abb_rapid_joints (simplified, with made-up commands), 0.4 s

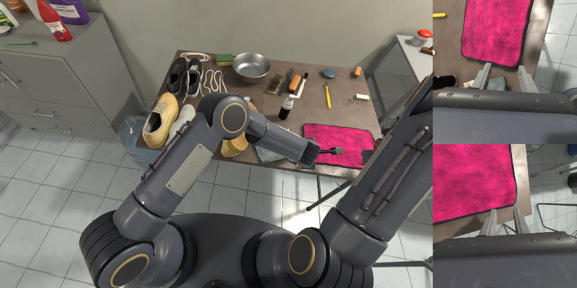R joints 14 43 -38 100 -42 2 11, 426 -571 794, 24 -43 -87, -17 -90 40, 30. L joints -39 84 22 71 84 -31 26, 454 -330 786, 44 -43 -79, -88 -5 -47, 50. Torso joints 494. Camera 41 3 1493, 52 4 -85, 8 -100 0
T_ROB_R: MoveAbsJ [14.1,43.1,-38.3,100.4,-41.8,2.4,10.9], v10, fine, tool0;
T_ROB_R: g_MoveTo 30.5;
T_ROB_L: MoveAbsJ [-39.1,84.0,22.1,70.6,84.5,-31.1,26.4], v10, fine, tool0;
T_ROB_L: g_MoveTo 49.9;
Set_torso [494.0];

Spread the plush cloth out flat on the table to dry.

T_ROB_R: MoveAbsJ [46.2,31.6,2.4,91.4,-32.5,27.9,-17.4], v500, fine, tool0;
T_ROB_L: MoveAbsJ [-34.9,74.9,23.5,78.9,87.1,-31.5,22.8], v200, fine, tool0;
